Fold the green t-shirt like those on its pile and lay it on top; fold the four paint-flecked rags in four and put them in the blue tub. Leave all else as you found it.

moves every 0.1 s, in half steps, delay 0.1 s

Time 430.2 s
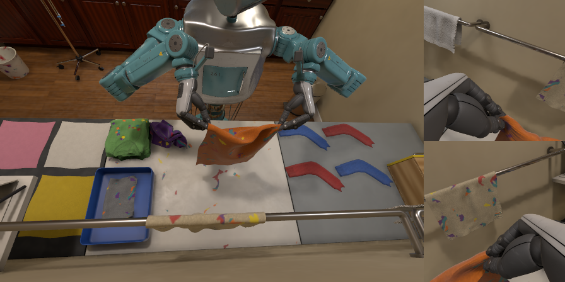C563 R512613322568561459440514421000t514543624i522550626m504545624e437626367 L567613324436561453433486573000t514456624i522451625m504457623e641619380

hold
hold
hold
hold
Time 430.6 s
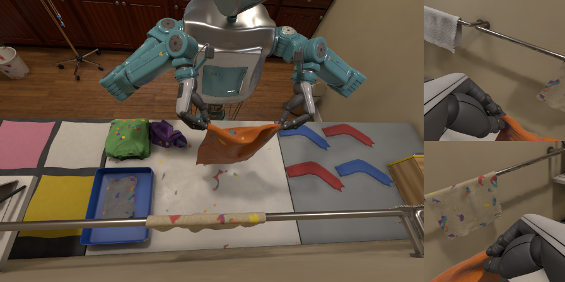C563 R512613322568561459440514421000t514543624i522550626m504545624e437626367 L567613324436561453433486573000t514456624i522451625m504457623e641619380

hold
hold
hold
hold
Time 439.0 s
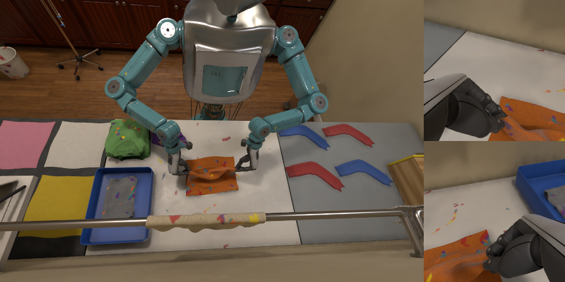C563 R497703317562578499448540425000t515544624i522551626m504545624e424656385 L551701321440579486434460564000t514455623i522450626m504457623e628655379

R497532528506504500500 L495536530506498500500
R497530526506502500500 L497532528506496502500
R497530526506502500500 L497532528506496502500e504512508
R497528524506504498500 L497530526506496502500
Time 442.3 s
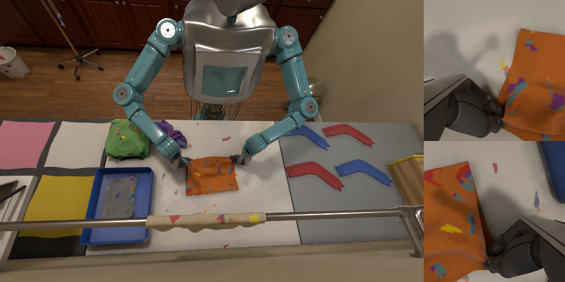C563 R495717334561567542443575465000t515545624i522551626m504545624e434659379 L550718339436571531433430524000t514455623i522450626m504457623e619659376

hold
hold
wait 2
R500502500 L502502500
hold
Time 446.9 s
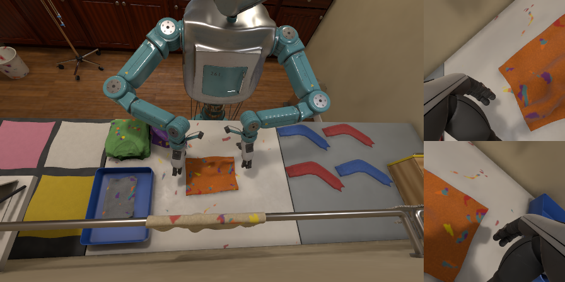C563 R488702326500597524489524403092t515493624i521601626m504600625e428647377 L557702337498597523478477595092t515507624i521400626m504400625e623643371

R507498482486472498500 L494496500486532502500
R504498488490482498500 L496496498490522502500
hold
L500500500
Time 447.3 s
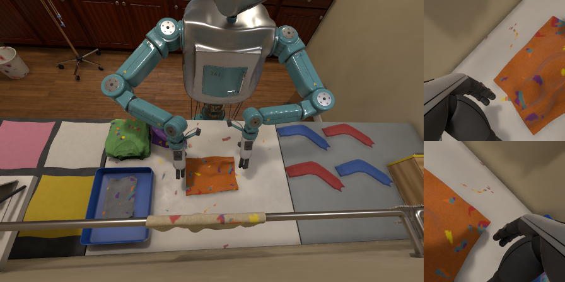C563 R489701323498599517503517401092t515493624i521601626m504600625e426647379 L557702337501599516494484598092t515507624i521400626m504400625e626642373

hold
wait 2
R502500492496488500500 L498500500496514502500
R507498484490474498500 L494500498492528504500
R509498480490468496500 L494498498490534504500
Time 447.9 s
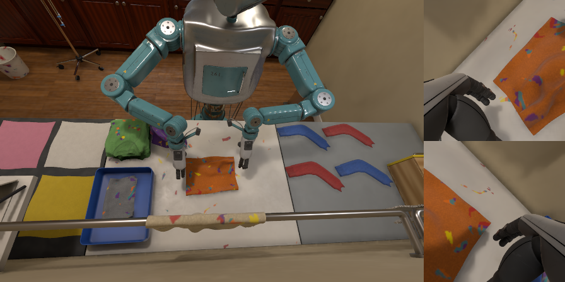C563 R489701322498599515509515402092t515493624i521601626m504600625e425647379 L556702337501599514500486599092t515507624i521400626m504400625e627642373

R507498480490468496500 L492498498490536502500
R509500480492468498500 L490498498492536502500
R513500480494466498500e500490496 L488500498494536502500
R519500479494464500500 L486502498496536502500
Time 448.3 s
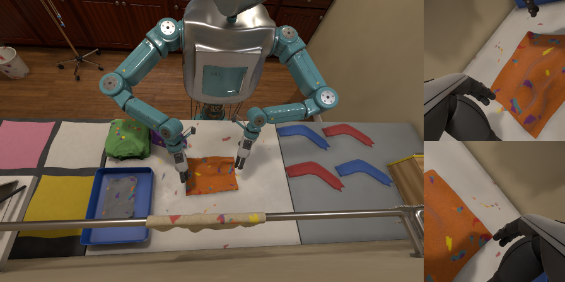C563 R491701318497600508532509406092t515493624i521601626m504600625e425646379 L554701336502600508526492596092t515507624i521400626m504400625e631642375

R523500477492464500500 L482502497496536502500
R529502477492462500500 L476502497496536504500e500490498
R531502477494462502500 L472502497496534504500
R535502477494462504500 L468502497496534502500
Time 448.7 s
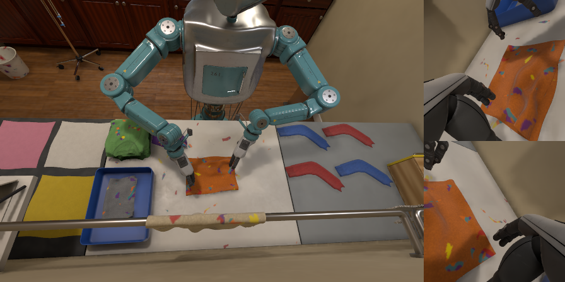C563 R496701313496600502556504417092t515493624i521601626m504600625e428646376 L550702335502600504550496587092t515507624i521400626m504400625e631640375

R537504477492462504500 L466502497498536502500
R539504479492462502500 L464502495498536502500
R541504481492462502500 L464504495498534504500
R541502483492464502500 L464504497498534504500
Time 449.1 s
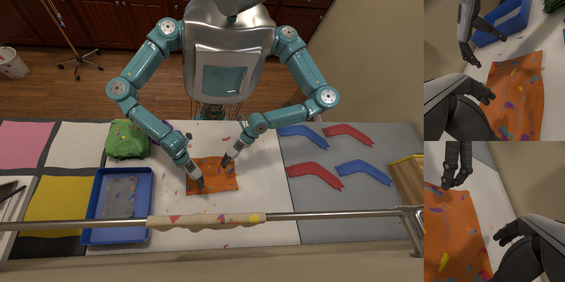C563 R504702308494600495577502436092t515493624i521601626m504600625e435646372 L543702334502600501570498571092t515507624i521400626m504400625e627639373

R541504485492464502500 L464504497498536502500
R538504489494464502500 L464504497500536500500
R536504493494464502500 L464504497500534502500
R534506495494464502500 L466506497500534502500e468494485
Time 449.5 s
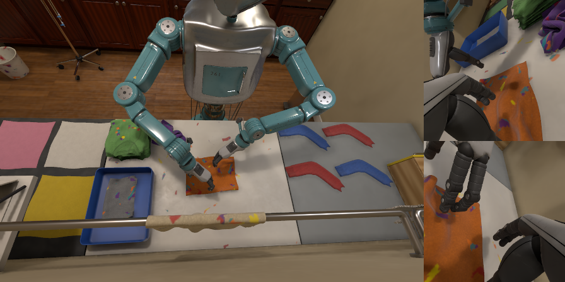C563 R512703305494599489591500458092t515493624i521601626m504600625e442647368 L535703334501600501586499551092t515507624i521400626m504400625e621638370

R534510497494464502500 L468510495498534502500e466498487
R534512499494464502500 L466512495498534500500
R534512499494466500500 L466512495500534500500
R534514501496466500500 L466514497500534500500
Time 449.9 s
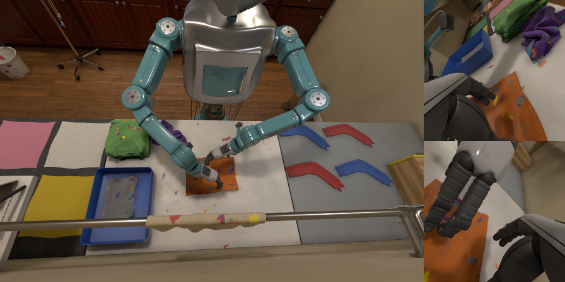C563 R519705304497599484598500482092t515493624i521601626m504600625e450649366 L528705333500600500596500529092t515507624i521400626m504400625e613639367

R532518501496468500500 L468516495500532502500
R520522499496480502500 L478522499500522502500
R506528500 L490530502
R500534500 L498532502
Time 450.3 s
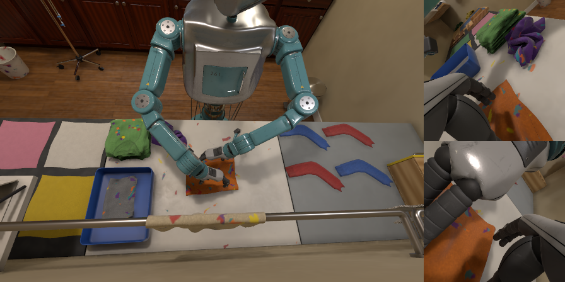C563 R525708304500598481600500500092t515493624i521601626m504600625e456651365 L523708332499600501599501511092t515507624i521400626m504400625e607643367

R500536500 L500534500
R500534500e508510502 L500534500
R498532500e506508502 L500532502
R498524500 L500524502
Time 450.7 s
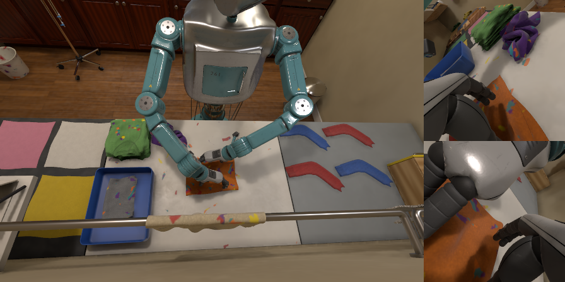C563 R525715304500598481600500500092t515493624i521601626m504600625e458654365 L522715332499600501599501510092t515507624i521400626m504400625e606648368

R500518500 L500518500
R502512500 L500514500
R500512500 L500512500
L500508500
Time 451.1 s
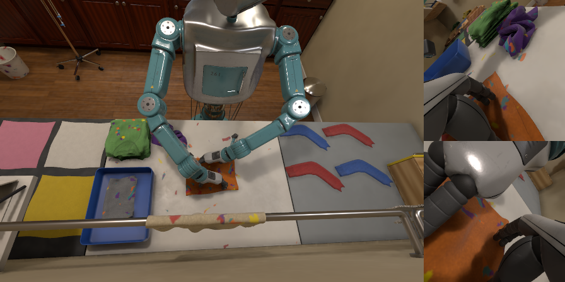C563 R525720304500598481600500500092t515493624i521601626m504600625e460656366 L522720333499600501599501510092t515507624i521400626m504400625e605651368

hold
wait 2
Rt500503500i500498500m500498500 Lt500497500i500502500m500503500
Rt500505500i500496500m500495500 Lt500495500i500504500m500505500
Ri500495500 Li500504500
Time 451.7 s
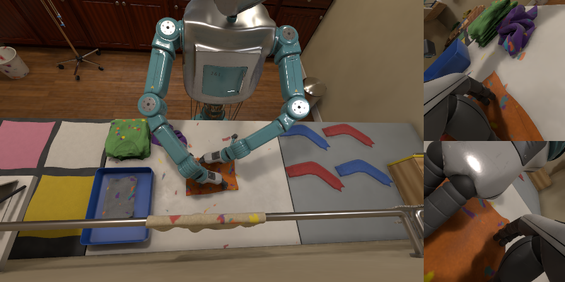C563 R525720304500598481600500500090t515495625i521600625m504599625e460656366 L522720333499600500599501510091t515507624i521401626m504401625e605651368

Rt500504500i500495500m500495500 Lt500494500i500504500m500505500
R498504500t500505500i500495500m500495500 Lt500494500i500504500m500505500
Rt500505500i500495500m500495500 Lt500493500m500505500
Rt500504500i501494500m500495500 Lt500493500i500504499m500505500
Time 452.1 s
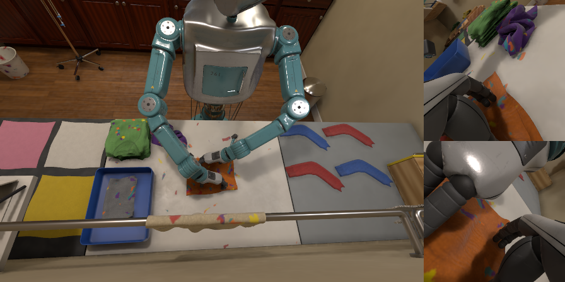C563 R525720304500598481600500500079t515500624i521595625m504593625e460656366 L522720333499600500599501510081t515502624i521406626m504406625e605651368

Rt500505500i501494500m500495500 Lt500493501i500504500m500505501
Rt500505500i501494500m500495500 Lt500493501i500504500m500505501
Ri500493500m500495500 Lt500493500i500506500m500505500
Rt500505500i500493501m500495500 Lt500495500m500505500
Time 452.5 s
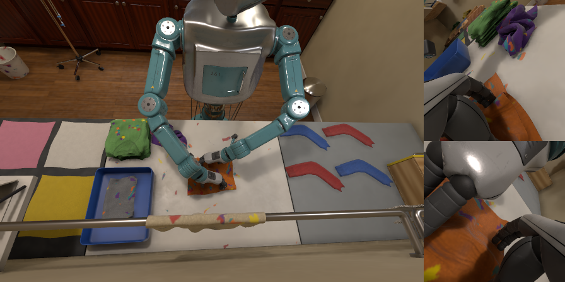C563 R525720304500598481600500500069t515505624i521590625m504587625e460656366 L522720332499600500599501510071t515496624i521411625m504410626e605651368

Rt500505500i500493501m500495500 Lt500496500i500505500m500505500
Ri500494500m500495500 Lt501495500i500505500m500505500
Rt500504500m500495500 Li500505500m500505500
Rt500504500i500495500m500495500 Lt500495500i500505500m500505500
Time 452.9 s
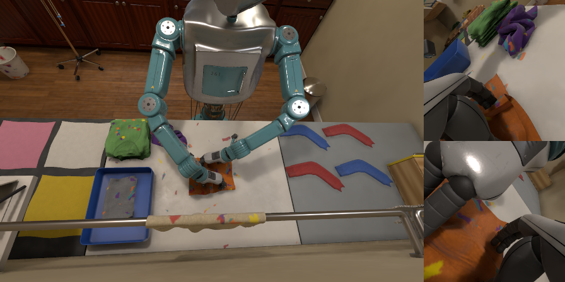C563 R525720304500598481600500500059t515509624i521585625m504581625e460656366 L522720332499600500599501510062t515493624i521417625m504416625e605651368

Rt500505500i500495500m500495500 Lt500494500i501505500m500505500
Ri500495500m500495500 Lt500494500i501505500m500505500
Rt500504500i500495500m500495500 Li500505500m500505500
Rt500504500i500495500m500495500 Lt500495500i500505500m500505500
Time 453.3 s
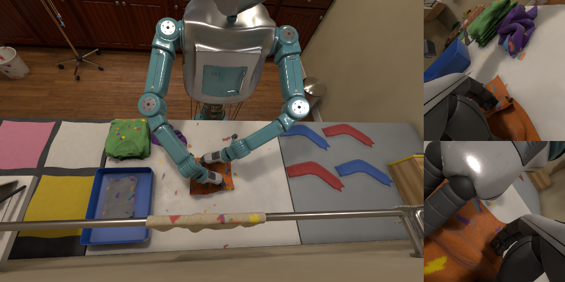C563 R525720304500598481600500500051t515513624i521582625m504576625e460656366 L522720332499600500599501510054t515490624i521422625m504420625e605651368

Rt500504500m500495500 Lt500495500i500505500m500505500
Rt500504500i500495500m500495500 Lt500495500i500505500m500505500
Rt500504500i500495500m500495500 Lt501495500i500505500m500505500
Rt500505500m500495500 Lt501495500i500505500m500505500
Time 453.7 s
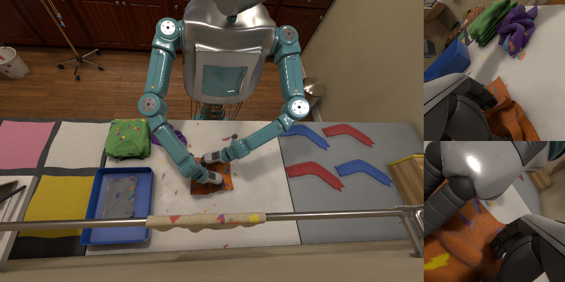C563 R525720304500598481600500500043t515516624i521579625m504569625e460656366 L522720332499600500599501510044t514486624i521428625m504427625e604651368

Rt500505500i501495500m500495500 Lt501495500i500505500m500505500
Rt500505500i501495500m500495500 Lt500495500i500505500m500505500
Rt500505500m500495500 Lt500495500i500505500m500505500
Rt500505500i500495500m500495500 Lt500495500i500505500m500505500
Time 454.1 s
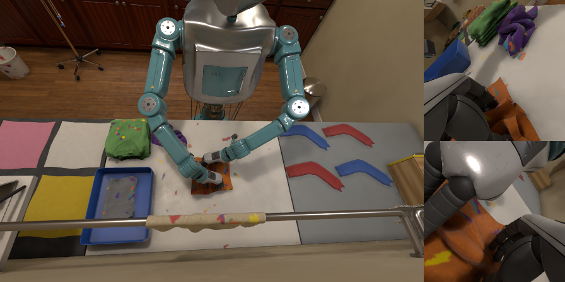C563 R525720304500598481600500500034t515521625i521575625m505563626e460656366 L522720332499600500599501510034t515482624i521434625m504432625e604651368

Rt500505500i500495500m500495500 Lt500495500i500505500m500505500
Rt500505500i500495500m500494500 Lt500495500i500506500m500505500
Rt500506500i500495500m500494500 Lt500494500i500506500m500505500
Rt500506500i500495500m500494500 Lt500494500i500506500m500506500
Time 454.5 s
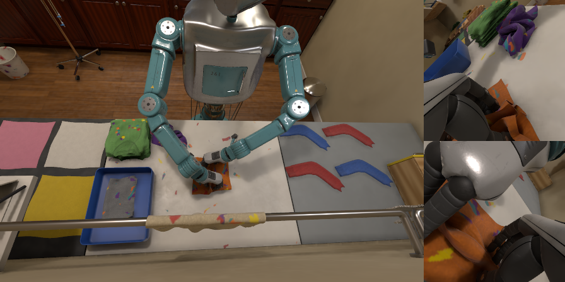C563 R525720304500598481600500500025t516524625i521571625m505558626e460656366 L522720332499600500599501510026t515479624i521438626m504437626e604651368

Rt499506500i500495500m500494500 Lt500494500i500507500m500506500
Rt499506499i500494500m500494499 Lt500494500i500508500m500506500
Rt499507499i500494500m500493499 L504506500500500498500t500494500i500508499m500506500
Rt500507499i500494500 Lt500493500i500509498m500506499
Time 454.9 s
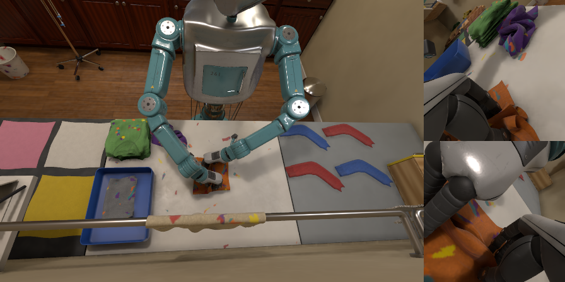C563 R525720304500598481600500500014t516529625i521565626m504551626e460656366 L522720332498600500599502510014t515473625i521445627m504444626e604651368

Ri500494500 Lt501493500m500507499
Rt499501500i500493500m500498499 Lt500492499m500507499
Ri500493499 Lt500495499i500502499m500502499
Ri500492499 Lt502482495i499510496m500505497
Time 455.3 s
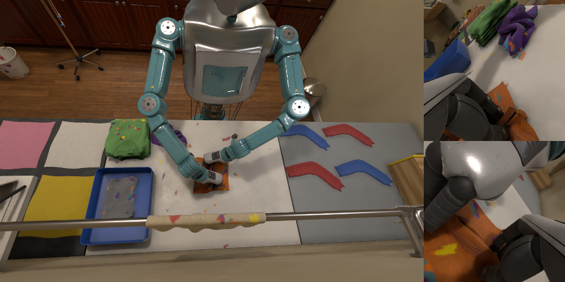C563 R525719304500598480600500500009t516530625i521560626m504549626e460655366 L522720332499600500599501510006t515470625i521451625m504449626e605650368

Rt499502499i500492499 Lt503470488i498518491m501509494
Lt505462483i496524487m501513493
Ri500493499 L500506502
Ri500493498
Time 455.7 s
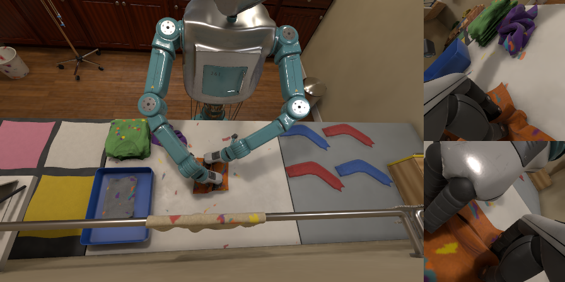C563 R525719304500598480600500500006t516529625i521553626m504548626e460655366 L522720332499600500599501510001t515466624i521452625m506450625e604650368

Rt500516496i499490496m500495498
Rt502529490i498483492m501491495 Lt504464483m499513493
Rt504538483i497478488m501488493
hold
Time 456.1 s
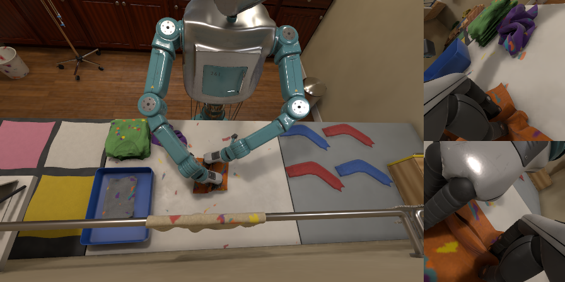C563 R525719304500598480600500500002t516532625i520550625m506547625e460655366 L522720332499600500599501510000t515466624i522452625m504450625e604650368

Lt505464483m503512493
Rt503536483i498478488 Lm503512494
Ri497477488m501488493
Rt503537483
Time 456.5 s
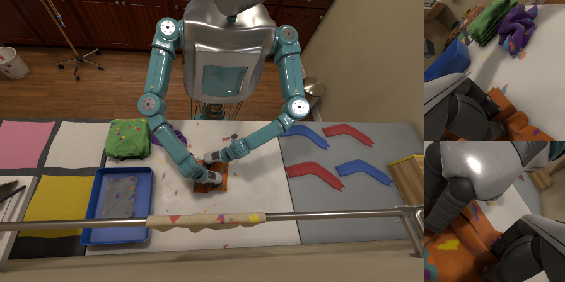C563 R525719304500598480600500500001t516532624i521550625m504547625e460655366 L522720332499600500599501510000t515466624i522452625m504451625e604650368

Lm501513493
hold
Ri497477488
hold
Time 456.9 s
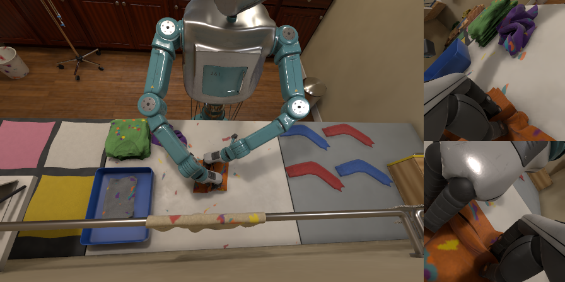C563 R525719304500598480600500500001t516532625i522550625m504547625e460655366 L522720332499600500599501510000t515466624i522452625m503452626e604650368

hold
Ri497476488
hold
hold
Rt503538483
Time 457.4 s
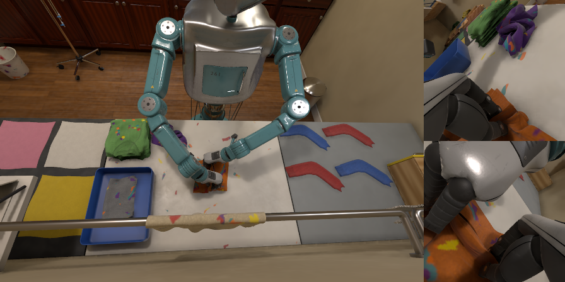C563 R525719304500598480600500500001t516532625i521549625m504547625e460655366 L522720332499600500599501510000t515466624i522452625m502452625e604650368

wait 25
Rt503537484i497478489m501490494 Lt504465484i496522488m503511494
R498506498t501519495i499497499m500507501 L502504502t502483495i499503498m501495500
Rt499484503i501531504m499536504 Lt500519503i501469504m499469503
Rt499463500i500551500m499552500 Lt500540501i502449501m501449501
Rt499456499i500550498m500547498 L502504500t501545499i499451499m502456500
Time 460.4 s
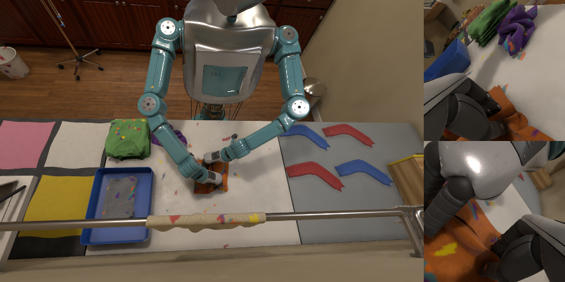C563 R525719304500598480600500500037t516521627i521568629m504577629e460655366 L522719332499600500599501510036t515478627i523429629m502426628e605650368

Rt500468495i499542493m501528495 Lt501541493i497458492m504469496
Rt500487497i500529491m500510498 Lt501528491i496475491m504477493
Ri500518493m500501500 Lt501515495i499495498m503482494
R500500502500500500500t500501501i500509496 Lt500497502i501507503m502490497
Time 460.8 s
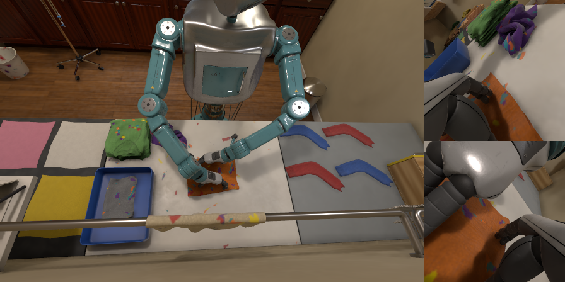C563 R525720304500598481600500500096t515491624i521613621m504604625e460656366 L522720332499600500599501510096t516520620i519388622m506389622e605651368

Rt500505501i500494502m500497500 Lt499489504i502509503m499505502
Rt500509502i500486505m500496500 Lt499489504i501504501m498511504
Rt500513502i500486505m500495500
Rt500510502i501492503
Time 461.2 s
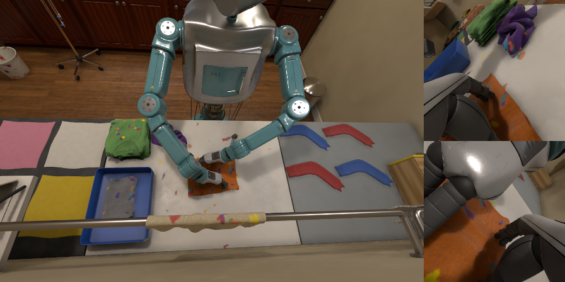C563 R525720304500598481600500500087t515498625i520600626m504599625e460656366 L522720332499600500599501510096t515510624i521398625m505395625e605651368

Rt500504501i501499501 Lm499502501
Rt500498500i501502500m500501501
Rt500496499i500502499m500501500 Lt500499500
Rt500495499i500503499m500502500 Lm500501500
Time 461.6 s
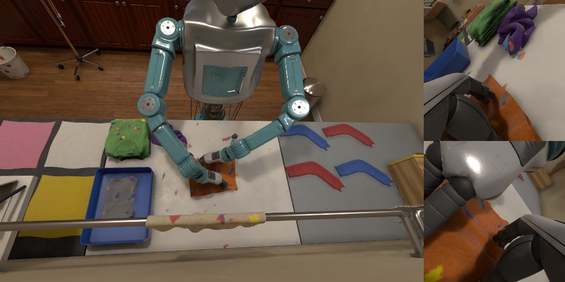C563 R525720304500598481600500500083t515501626i521600626m504598626e459656366 L522720332499600500599501510096t515509624i521398625m504397625e605651368

Lt500499500
Rt500497499m500500499 Lm500501500
Lm500501500
Rt500498499
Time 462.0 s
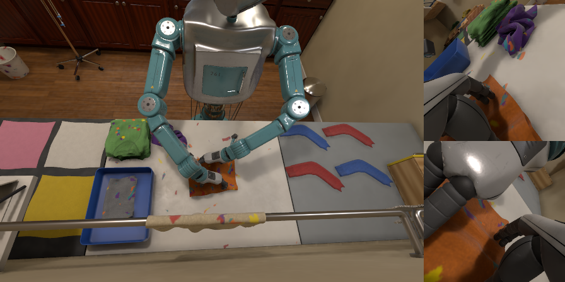C563 R525720304500598481600500500088t515497625i521602625m504599625e459656366 L522720332499600500599501510096t515508624i521398625m504397625e605651368

Rt500499499
Rm500499501 Lm500501500
Ri501499500
Rt500501500
Rm500499500
